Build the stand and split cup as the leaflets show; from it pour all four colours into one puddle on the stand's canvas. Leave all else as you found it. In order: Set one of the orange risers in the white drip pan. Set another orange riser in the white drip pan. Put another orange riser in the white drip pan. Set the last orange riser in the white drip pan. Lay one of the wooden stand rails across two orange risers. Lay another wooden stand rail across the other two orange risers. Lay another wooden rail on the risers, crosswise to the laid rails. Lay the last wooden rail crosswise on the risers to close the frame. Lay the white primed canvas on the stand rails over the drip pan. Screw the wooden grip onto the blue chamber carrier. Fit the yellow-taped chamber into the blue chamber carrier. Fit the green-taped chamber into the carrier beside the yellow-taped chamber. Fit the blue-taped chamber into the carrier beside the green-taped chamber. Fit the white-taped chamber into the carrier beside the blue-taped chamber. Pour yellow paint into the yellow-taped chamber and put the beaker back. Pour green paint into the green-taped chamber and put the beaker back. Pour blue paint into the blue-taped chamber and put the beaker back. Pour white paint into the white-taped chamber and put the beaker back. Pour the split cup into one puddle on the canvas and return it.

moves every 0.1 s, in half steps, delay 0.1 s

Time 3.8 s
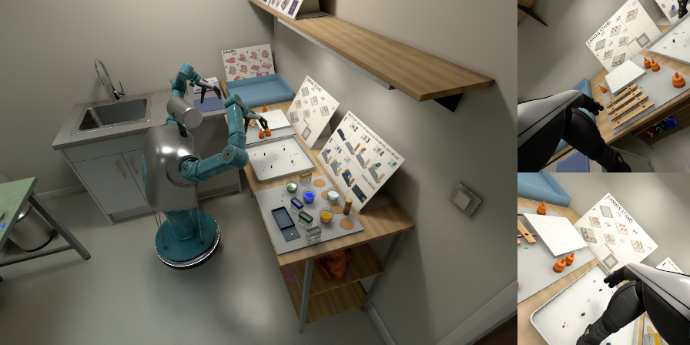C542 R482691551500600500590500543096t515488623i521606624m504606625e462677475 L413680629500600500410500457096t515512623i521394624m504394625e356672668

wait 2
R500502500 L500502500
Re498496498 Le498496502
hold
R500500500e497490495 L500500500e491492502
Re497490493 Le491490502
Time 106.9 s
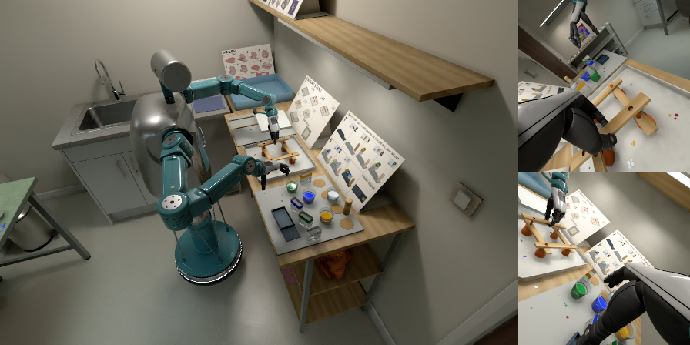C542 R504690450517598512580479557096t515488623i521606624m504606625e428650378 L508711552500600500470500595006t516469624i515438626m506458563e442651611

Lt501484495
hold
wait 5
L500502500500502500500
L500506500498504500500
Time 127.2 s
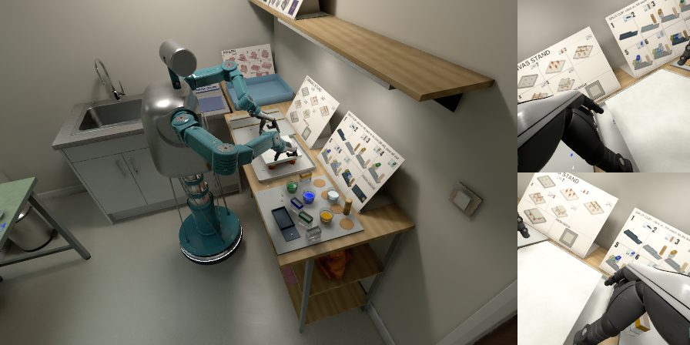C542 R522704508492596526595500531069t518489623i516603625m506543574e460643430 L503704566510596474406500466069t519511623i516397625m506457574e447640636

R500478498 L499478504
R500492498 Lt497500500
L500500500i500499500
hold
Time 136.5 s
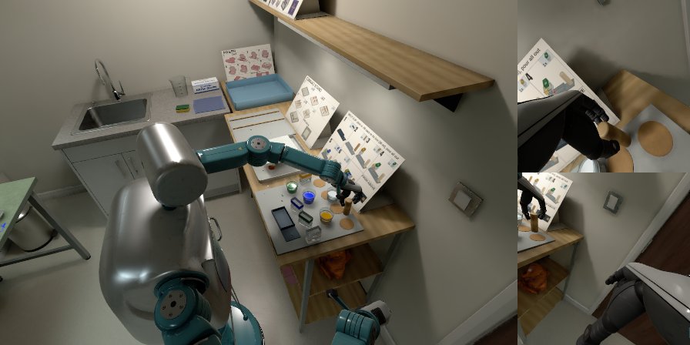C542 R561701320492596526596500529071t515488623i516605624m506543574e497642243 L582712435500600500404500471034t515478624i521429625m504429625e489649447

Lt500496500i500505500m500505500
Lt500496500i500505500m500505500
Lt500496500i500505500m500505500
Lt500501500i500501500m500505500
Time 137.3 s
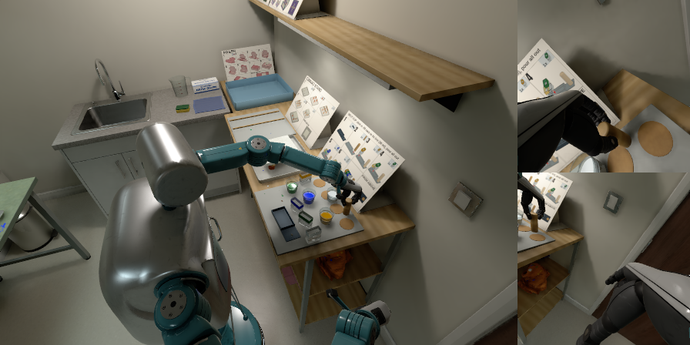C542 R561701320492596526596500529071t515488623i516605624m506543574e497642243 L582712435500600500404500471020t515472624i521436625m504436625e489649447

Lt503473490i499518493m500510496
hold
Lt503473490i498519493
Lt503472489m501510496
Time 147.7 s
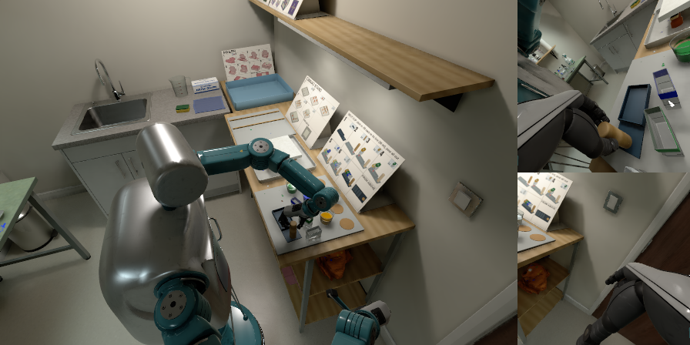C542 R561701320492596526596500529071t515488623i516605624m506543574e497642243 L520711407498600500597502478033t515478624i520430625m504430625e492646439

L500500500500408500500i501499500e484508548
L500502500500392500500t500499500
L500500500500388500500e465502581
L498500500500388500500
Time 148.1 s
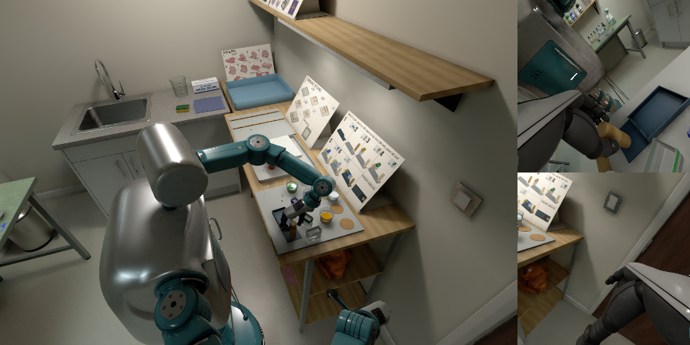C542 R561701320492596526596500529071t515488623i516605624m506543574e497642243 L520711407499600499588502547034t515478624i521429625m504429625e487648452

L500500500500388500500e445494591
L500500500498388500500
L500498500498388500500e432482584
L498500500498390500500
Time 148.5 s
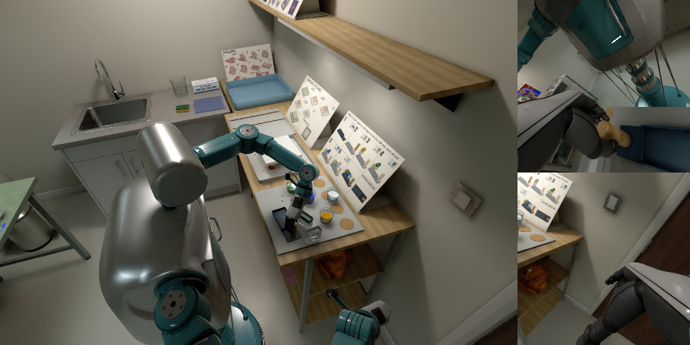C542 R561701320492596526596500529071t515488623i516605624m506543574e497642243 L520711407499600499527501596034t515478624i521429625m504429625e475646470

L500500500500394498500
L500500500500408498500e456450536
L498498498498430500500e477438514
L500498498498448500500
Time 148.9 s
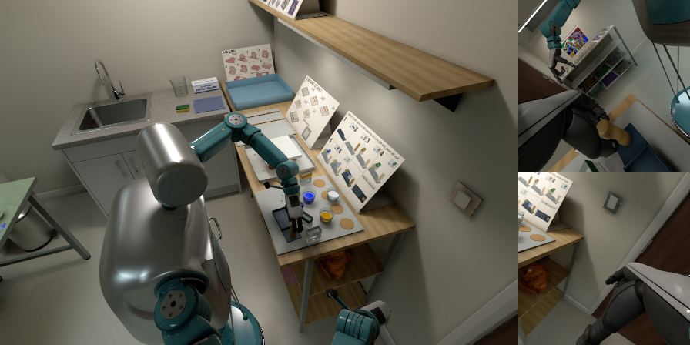C542 R561701320492596526596500529071t515488623i516605624m506543574e497642243 L520711407501600499463501593034t515478624i521429625m504429625e466637478

L502500498498454500500
L500500500500456500500
L496500499500454502500e499472494
L496500497500450502500e490526518
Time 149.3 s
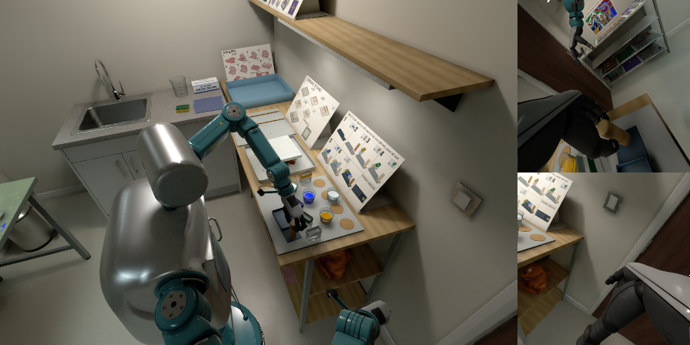C542 R561701320492596526596500529071t515488623i516605624m506543574e497642243 L520711407501600499436501577034t515478624i521429625m504429625e466627475

L500500500498446500500e485562525
L504500503500444498500e490572520
L506498501500434498500
L502502500500414500500
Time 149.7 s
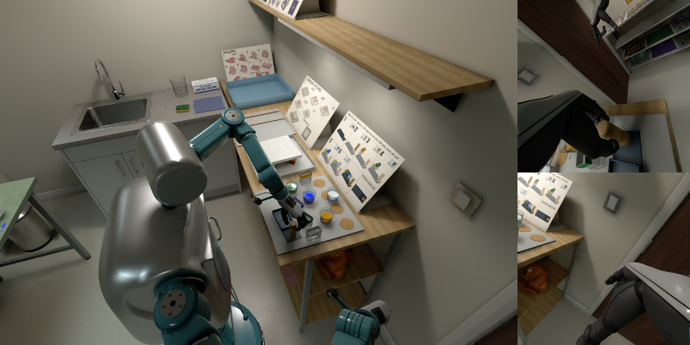C542 R561701320492596526596500529071t515488623i516605624m506543574e497642243 L520711407501600500411501545034t515478624i521429625m504429625e465639479

L504498499500396498500e551532460
L502498498500388498500
L502500498500388498500e575516422
L500500500500388500500e571514415
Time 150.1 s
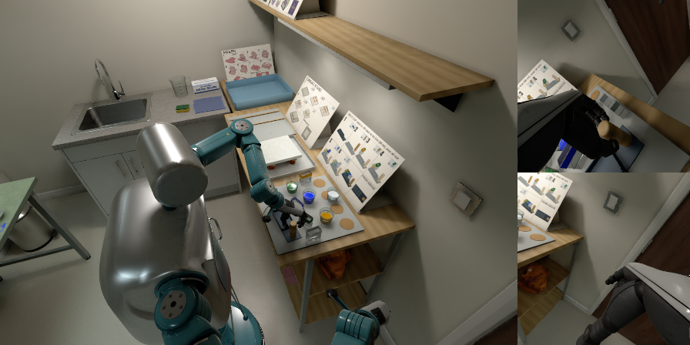C542 R561701320492596526596500529071t515488623i516605624m506543574e497642243 L520711407502600500404502471034t515478624i521429625m504429625e477645468

L500500500502386500500e566504407
L498502500502386502500e559478404
L500502500502388502500e548456406
L500500502502388500500e535460417
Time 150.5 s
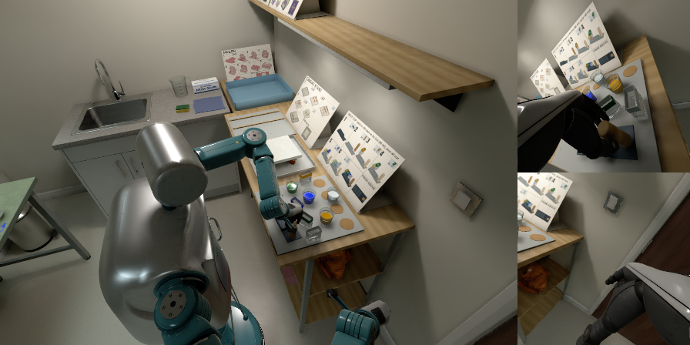C542 R561701320492596526596500529071t515488623i516605624m506543574e497642243 L520711407500600501455501411034t515478624i521429625m504429625e488642450

L500498500502396500500e524474433
L498498500502416500500e514480452
L500498500500442500500e509482465
L500500500500472500500
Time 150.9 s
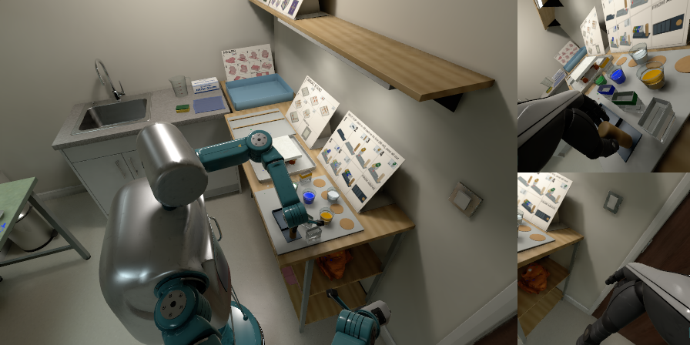C542 R561701320492596526596500529071t515488623i516605624m506543574e497642243 L520711407499600502515502401034t515478624i521429625m504429625e492637438

hold
hold
hold
Lt500495500i500504500m500504500
hold
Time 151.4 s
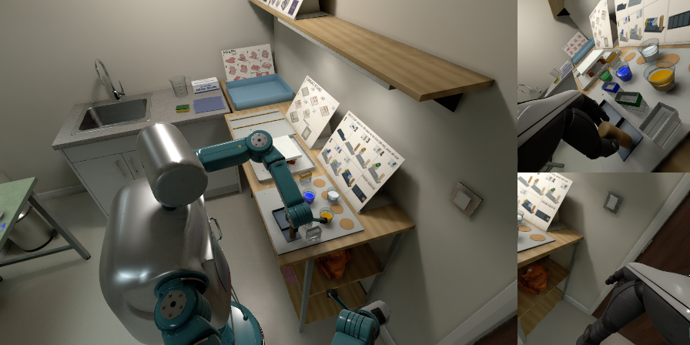C542 R561701320492596526596500529071t515488623i516605624m506543574e497642243 L520711407499600502518502402032t515477624i521429625m504430625e492637438

Lt500495500i500505500m500504500
Lt501500500i500505500m500504500
Lt500501500i500505500m500504500
Li500505500m500504500
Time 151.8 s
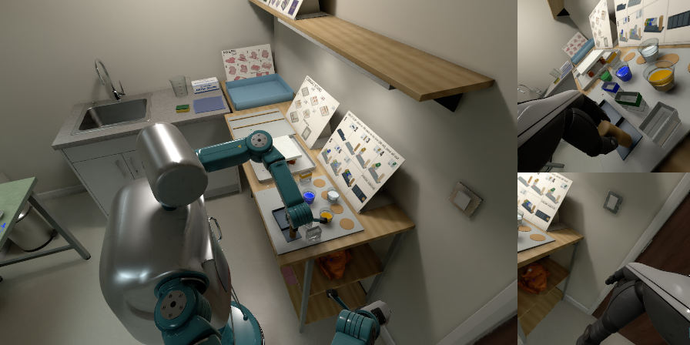C542 R561701320492596526596500529071t515488623i516605624m506543574e497642243 L520711407499600502518502402025t515475625i521435626m504435625e492637438

Li500499500m500504500
Lm500504501
Lm500504501
Lt500495499i500504499m500500499
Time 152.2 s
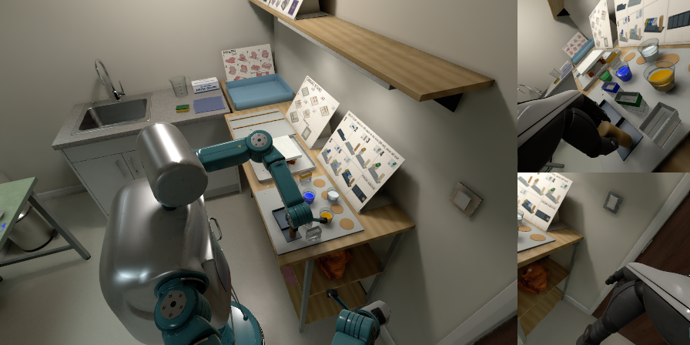C542 R561701320492596526596500529071t515488623i516605624m506543574e497642243 L520711407499600502518502402024t515476625i521434626m504439626e492637438

Lt501486497i500510498m501503498
Lt501484496i499511497m501503497
Lt501483496i499511497m501505498
Lt502480494i499513495m500506497
Lt502479493i499514495m500507497
L500498500
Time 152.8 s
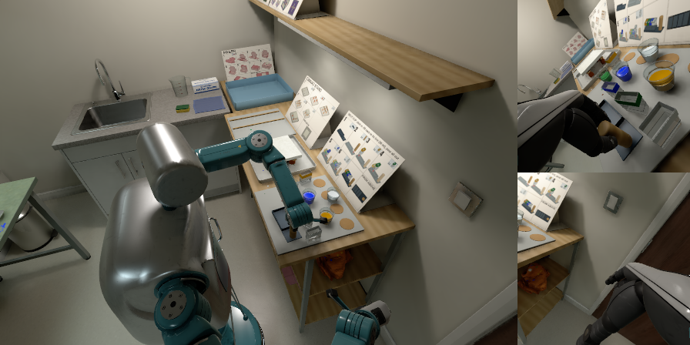C542 R561701320492596526596500529071t515488623i516605624m506543574e497642243 L520711407499600502518502402019t515472624i521437625m504439625e492637438

hold
Lt502480494
L500500500500506500500
L500506500500520500500
L500508500500542500500
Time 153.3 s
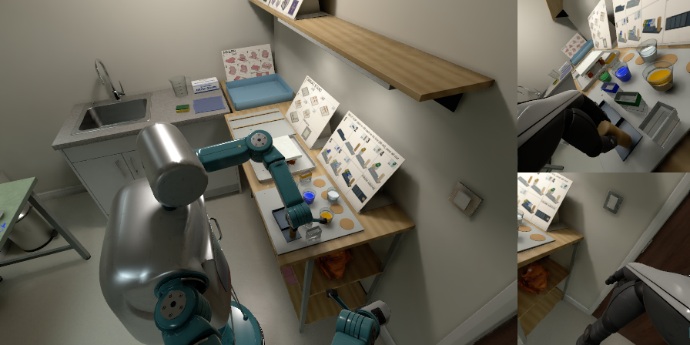C542 R561701320492596526596500529071t515488623i516605624m506543574e497642243 L520711407499600502512502401019t515472624i521437625m504439625e492637438

L502508500500576500500t503478493i500515495e488472526
L502506502500602500500t503475491i500517494m501507497e482462539
L502506500500614500500t504472490i499519493m501508497e476480556
L502508500500614500500t504471489i498519493m500509497
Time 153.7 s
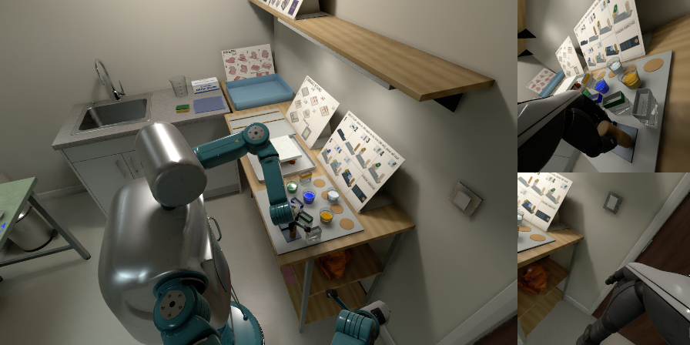C542 R561701320492596526596500529071t515488623i516605624m506543574e497642243 L520711407501600502450502414019t515472624i522437625m504439625e489631446

L502506500500614500500
L500506500500614502500
L500508500500616502500e439484588
L500508502500616502500
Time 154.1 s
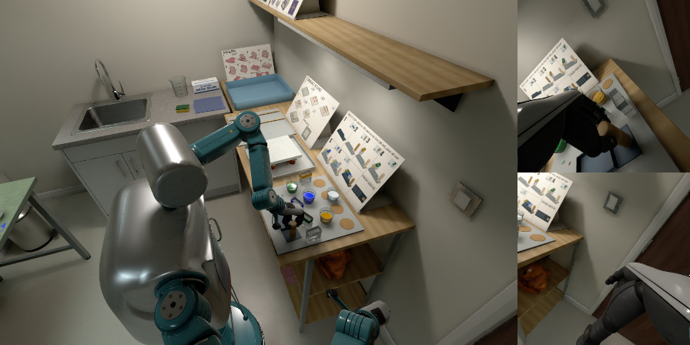C542 R561701320492596527596500529071t515488623i516605624m506543574e497642243 L520711407502600501403502477019t515472624i520437625m503440625e479628463

L498508502500616500500e433502576
L498508502500610500500i500520492m501508497e449492549
L498508502500600502500e476460507
L496510499500592502500e506428460
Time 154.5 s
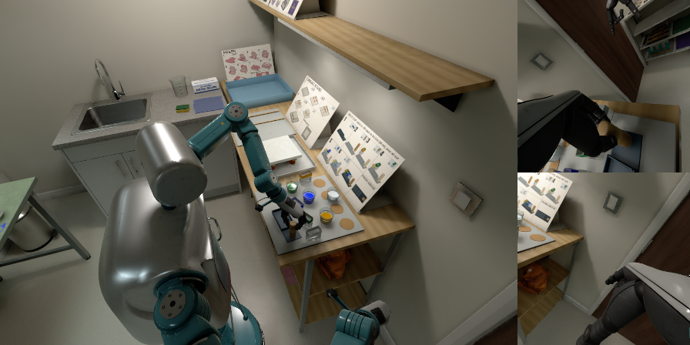C542 R561701320492596526596500529071t515488623i516605624m506543574e497642243 L520711407502600500414501551018t515472624i521437625m503440625e469623472

L496508501500570502500e517432446
L500506502498538500500e513464466
hold
hold
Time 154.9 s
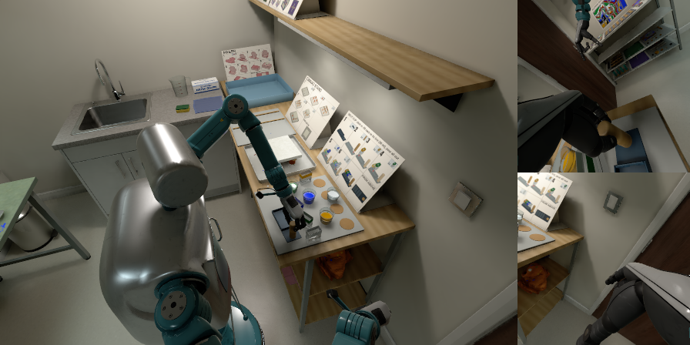C542 R561701320492596526596500529071t515488623i516605624m506543574e497642243 L520711406502600498435503576018t515472624i522437625m503440625e471614465

hold
hold
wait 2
L500506502t502485496i499511497m501504498
L500504502t499500500i500501500m500501500e500502502
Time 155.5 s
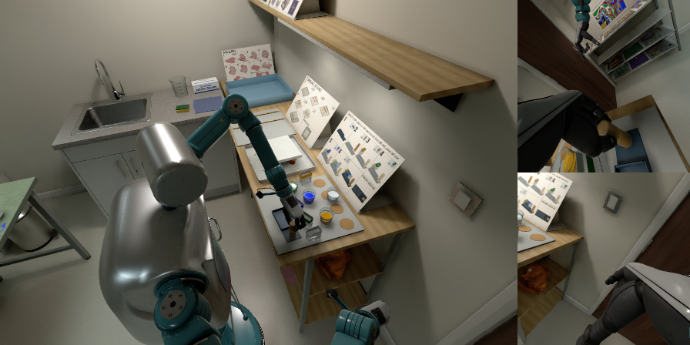C542 R561701320492596526596500529071t515488623i516605624m506543574e497642243 L520711406502600498435503576019t515472624i522437625m503439625e471613465

Lt500501500i500499500m500499500e500502502
L500502502t500501500i500499500m500499500e500502502
L500500502t500501500i500498500m500498500e500502502
L498500500500498502500t500502500i500498500m500497500e496510511
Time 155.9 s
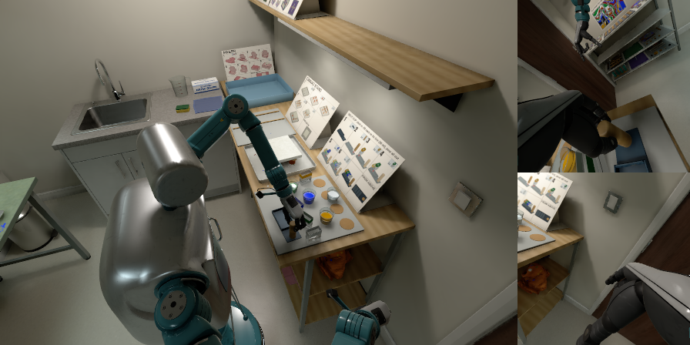C542 R561701320492596526596500529071t515488623i516605624m506543574e497642243 L520711407501600498435502576023t515474624i522434626m503437625e471614465

L496500497500482502500t500506500i500493500m500490500
L498500500502464500500t500505500i499494500
L503500505502436498500t501502500i499497500m501493500
L504500503500414498500m501499500
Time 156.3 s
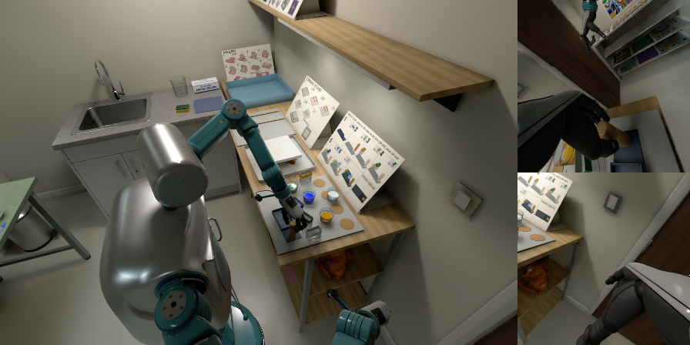C542 R561701320492596526596500529071t515488623i516605624m506543574e497642243 L519711407500600500419500558036t515479624i521428626m503428626e467628475

L504498501498400498500e522560494
L504496501500396498500
L502498500500396498500e561522443
L500502500500396500500
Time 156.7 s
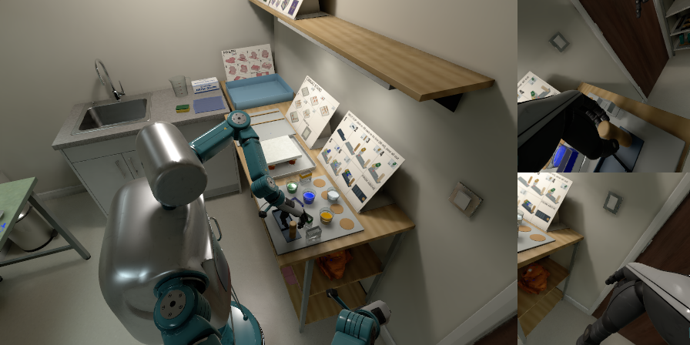C542 R561701320492596526596500529071t515488623i516605624m506543574e497642243 L520711407502600500401502490034t515478624i521429626m504428625e474637470

L500502500502394500500e568512416
L500502500502394500500e563510411
L500500500502396500500
L500500500502396502500e540516425
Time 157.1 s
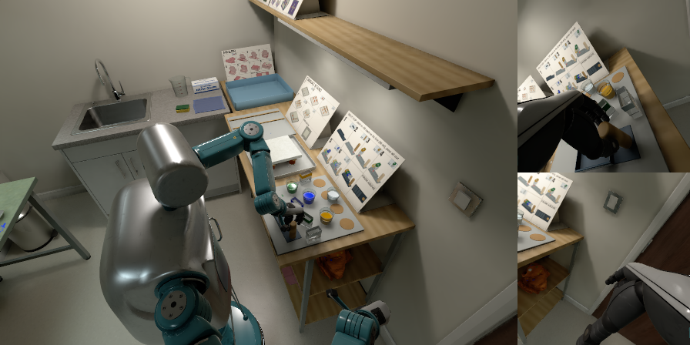C542 R561701320492596526596500529071t515488623i516605624m506543574e497643243 L520711407502600500434501425034t515478624i521429626m504428625e486641455

L498502500502396502500e534502423
L498502500502396500500e527484430
L498500500502410500500e518474442
L502498500502432500500e511476457
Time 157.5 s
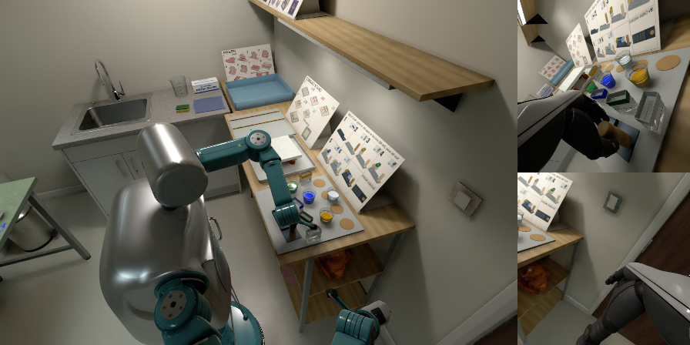C542 R561701320492596526596500529071t515488623i516605624m506543574e497642243 L520711407500600502500502400034t515478624i521429626m504428625e491639441

L500500500500460500500
L500500500500484500500
hold
hold
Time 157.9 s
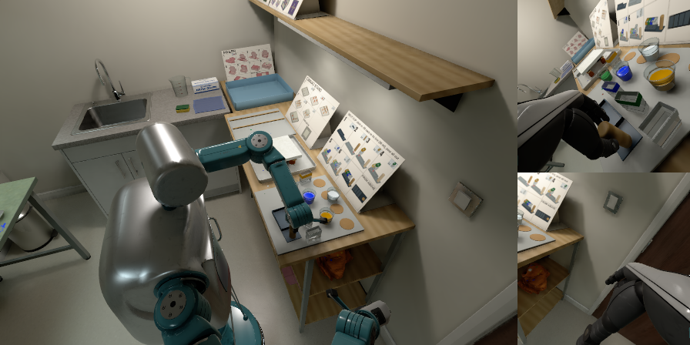C542 R561701320492596526596500529071t515488623i516605624m506543574e497642243 L520711407499600502518502402034t515478624i521429626m504428625e492638438

Li500502500m500501500
Lt500496500i500506500m500505500
Lm500505500
Lt500496500i500506500m500505500
Lt500496501i500506500m500505500
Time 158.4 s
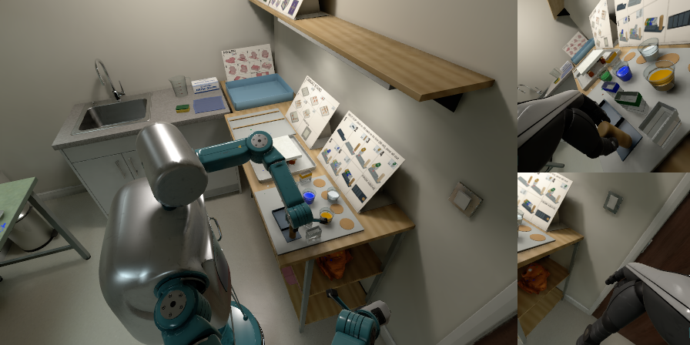C542 R561701320492596526596500529071t515488623i516605624m506543574e497642243 L520711407499600502518502402026t515475624i521435626m504433625e492638438

Lt500502500i500506500m500505500
Li500501500m500506500
Li500500499m500506499
Lm500506500
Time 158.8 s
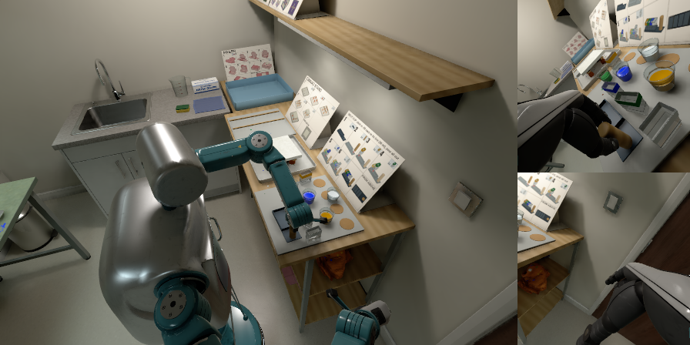C542 R561701320492596526596500529071t515488623i516605624m506543574e497642243 L520711407499600502518502402024t515477624i521437626m504439626e492638438

L500500500t501489498i499508498m500502499
Lt501479495i499515496m500504497
Lt502472492i499518494m500506496
Lt502477494i499515495
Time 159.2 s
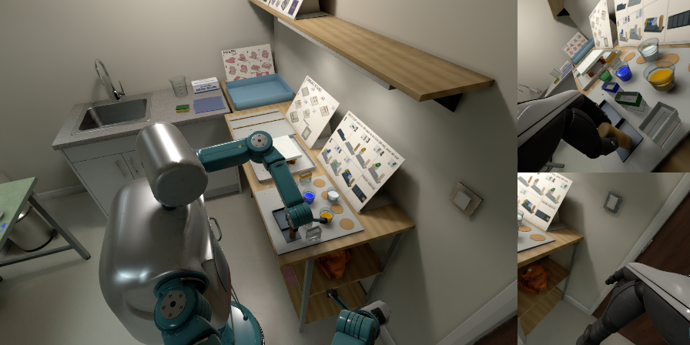C542 R561701320492596526596500529071t515488623i516605624m506543574e497642243 L520711407499600502518502402020t515475624i521440625m504440625e492638438

Lt502477493
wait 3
L500498500
hold
L500502500500510500500
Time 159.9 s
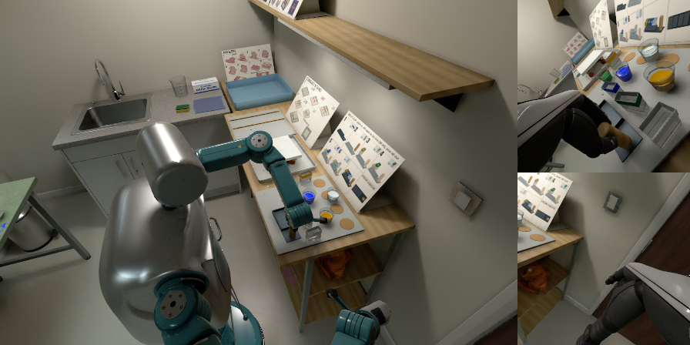C542 R561701320492596526596500529071t515488623i516605624m506543574e497642243 L520711407499600502518502402020t515474624i521439626m504440625e492638438

L500508500500526500500
L500510500500558500500i500517494m501507497
L502508500500590500500t503474492i500519493m501508497e488472530
L502508500500608500500t503471490i499520492m501509496e481464541
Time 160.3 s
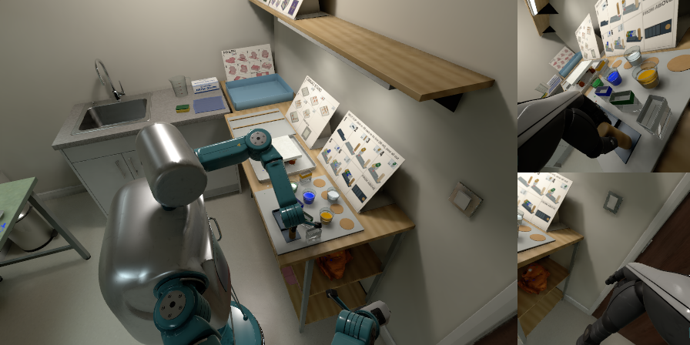C542 R561701320492596527596500529071t515488623i516605624m506543574e497642243 L520711407500600502480502402019t515474624i522440626m504440625e491635442

L500508502500614500500t504469489i498521491m501510496e472462557
L500508502500614502500e465466568
Re500502500 L500508502500614502500e456472575
L500508502500614502500i496519492e446478583
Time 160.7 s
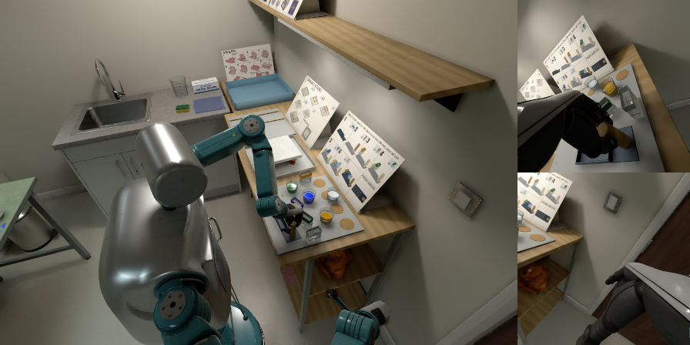C542 R561701320492596526596500529071t515488623i516605624m506543574e497643243 L520711406502600501415502447018t514474624i525441625m505440625e484627454

Re500496500 L498508502500616500500e438500591
L497508504500616500500e429522598
L497508505500616500500e432516580
L497510505500606500500t505469489i497521491e455484540
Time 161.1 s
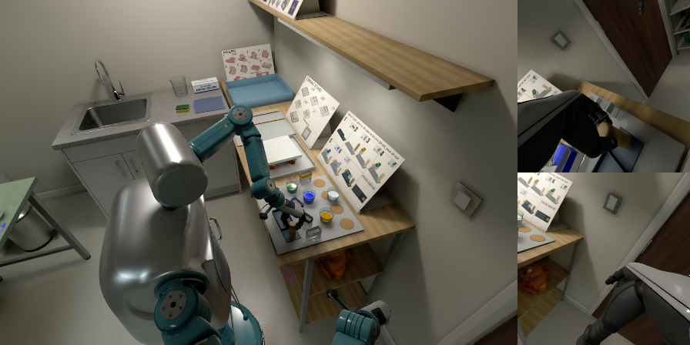C542 R561701320492596526596500529071t515488623i516605624m506543574e497642243 L520711406501600499403502526019t515474624i523440626m505440625e471627472

L497510505500596500500e485446493
L497510504502584502500e512424453
L499510506502558502500e518440451
L501508506500532500500e511480476
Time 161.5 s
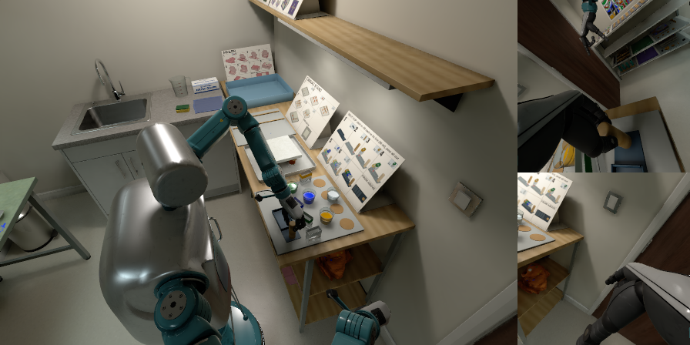C542 R561701320492596527596500529071t515488623i516605624m506543574e497642243 L520711406501600499433501574019t516474624i521439626m504440625e470615466

L504510503500520498500e498534522
L504508503500518498500e482576558
L501508506500518500500e480582555
L501508506500518502500
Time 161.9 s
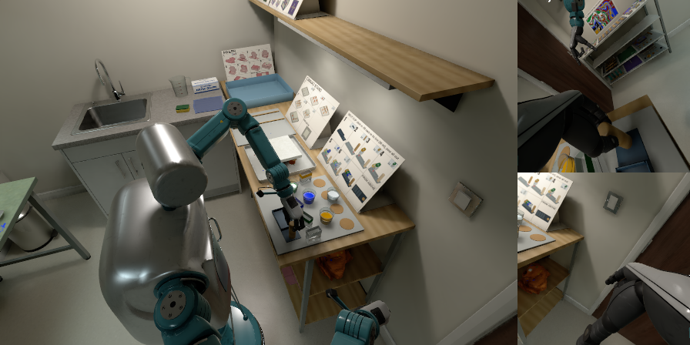C542 R561701320492596526596500529071t515488623i516605624m506543574e497642243 L520711406502600498444502583019t517474624i521439626m505441625e468625473

L501508506500518502500
L501508506500518500500
L501508506500518500500t501470489i499523490m500508496e498538510
L501508504502518500500e496538511
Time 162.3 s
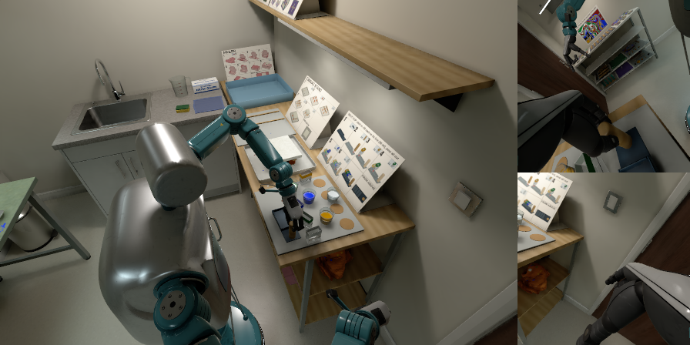C542 R561701320492596526596500529071t515488623i516605624m506543574e497642243 L520711406501600498455502589018t517473624i524440626m504440625e467632477

L501508504502516500500e498538508
L500506502500518500500
L500506502500526500500t508472489m501509496
L500508502502558500500t510472490i489520490e514560493
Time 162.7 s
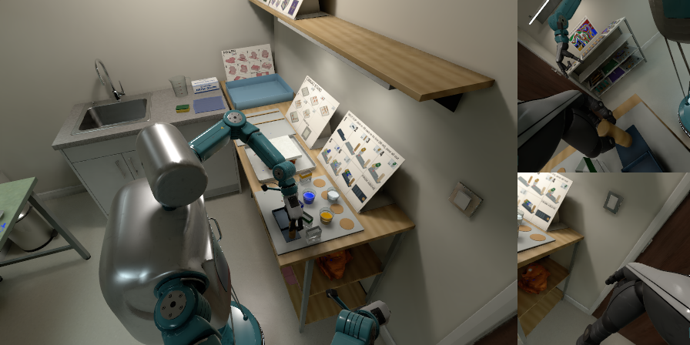C542 R561701320492596526596500529071t515488623i516605624m506543574e497642243 L520711406501600498468502595014t511471623i531444625m504440625e466639478

L499506504502590502500e534568472
L499508504500608502500
L504508503498614502500e566530428
L502508500500614500500i502523490e571514415
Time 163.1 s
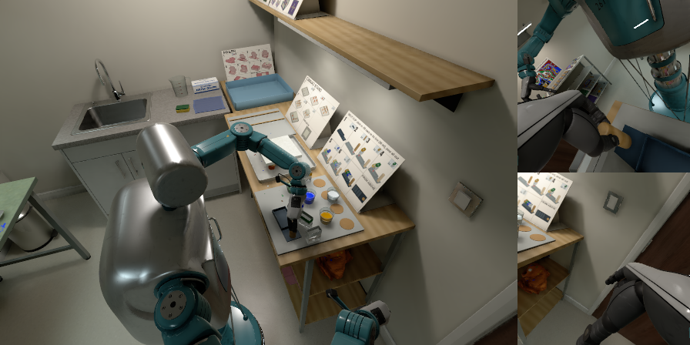C542 R561701320492596526596500529071t515488623i516605624m506543574e497642243 L520711407500600498537502593018t521473624i517439625m504440625e476649469

L502508502500614500500t499471489m500508496e566508407
L502508502500616500500e559500404
L500506502500616502500t499471489i493523489e550494404
L500506498502616500500m501510496
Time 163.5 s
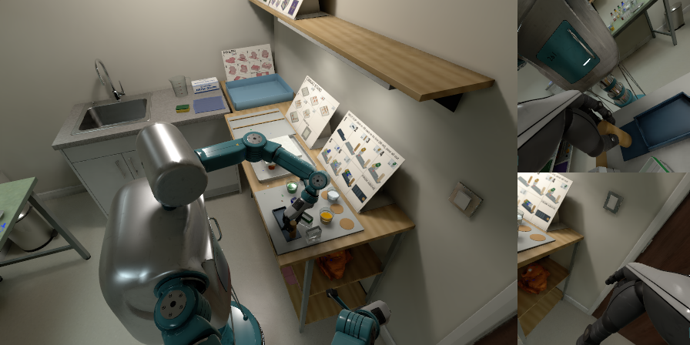C542 R561701320492596526596500529071t515488623i516605624m506543574e497642243 L520712407499600498593502537016t518472624i527443625m504439625e488649450

L501506496502612500500e530490424
L501508496502592500500t502473490i500520492m501513495
L500504498502568502500t500480492m500509497
L500498502500538500500i501511496m500504499
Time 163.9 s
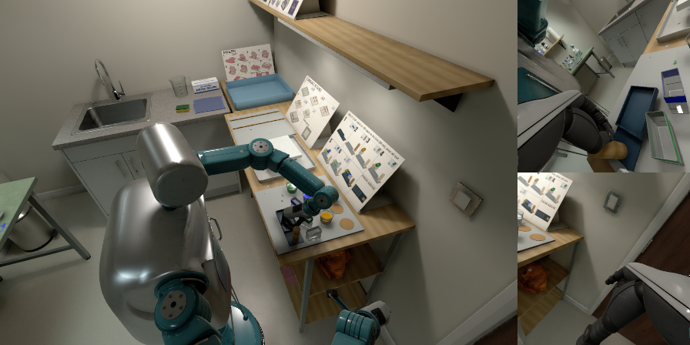C542 R561701320492596526596500529071t515488623i516605624m506543574e497642243 L520712407498600500596502472000t518460621i523451622m505450621e492647439

L500498500500514500500t497507504i498493504m500493505
L500500500t497504503i497497503
Lt499503503i496499502m499493503
L500500500500500500500t500498501
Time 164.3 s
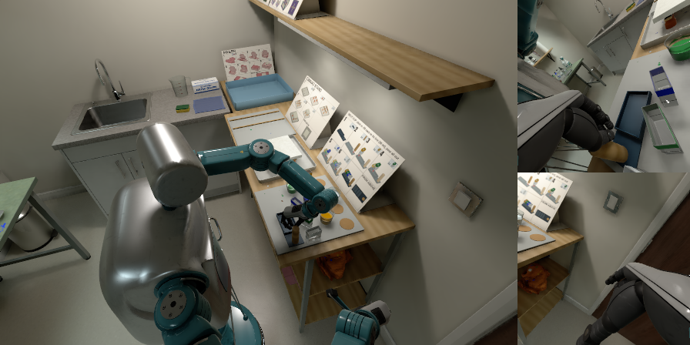C542 R561701320492596526596500529071t515488623i516605624m506543574e497642243 L520712407498600500594502466001t515462624i521447625m504444625e492647438

L500494502t500497501
L499484504t500496500
L497472504i500502499
L498464502t501486495i499510496m501505498
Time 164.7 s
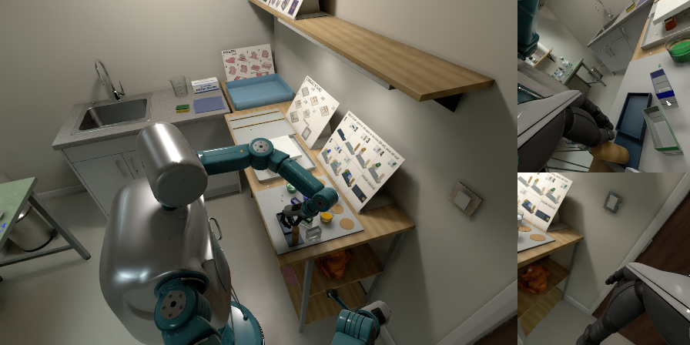C542 R561701320492596526596500529071t515488623i516605624m506543574e497642243 L520709408498600500594502466000t515460624i521448626m504443625e492645439

L501460496t502478490i499516493m501508497
L506460489t502487495i499511496m500505499
L509466475500500498500t502497499i501505499m500499501
L512476464t502501500i503503499m500498501
